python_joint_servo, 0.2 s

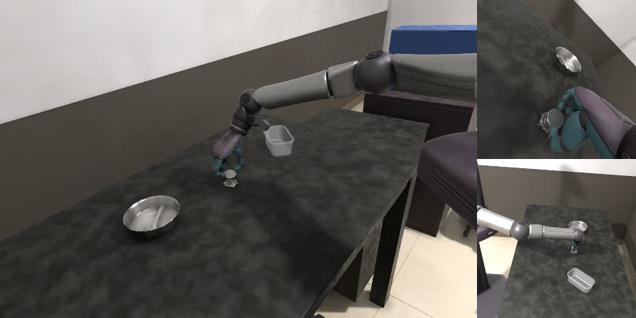R joints -27 96 74 37 -45 58 -71, 449 555 37, 0 0 -100, -51 86 0, 20, tips 17 22 107, 17 70 108, 6 45 63, -10 43 55, -22 42 51. Torso joints 716. Camera -364 513 537, 88 1 -48, -4 -99 -9
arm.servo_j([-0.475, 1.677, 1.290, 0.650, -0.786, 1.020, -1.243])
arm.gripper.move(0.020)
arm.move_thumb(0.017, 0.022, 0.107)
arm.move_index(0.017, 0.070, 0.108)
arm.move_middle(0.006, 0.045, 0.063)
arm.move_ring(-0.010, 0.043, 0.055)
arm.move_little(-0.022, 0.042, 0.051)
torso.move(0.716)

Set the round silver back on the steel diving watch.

arm.servo_j([-0.490, 1.711, 1.285, 0.615, -0.782, 1.007, -1.274])
arm.gripper.move(0.005)
arm.move_thumb(0.017, 0.028, 0.105)
arm.move_index(0.018, 0.064, 0.106)
arm.move_ring(-0.011, 0.043, 0.055)
arm.move_little(-0.021, 0.042, 0.051)
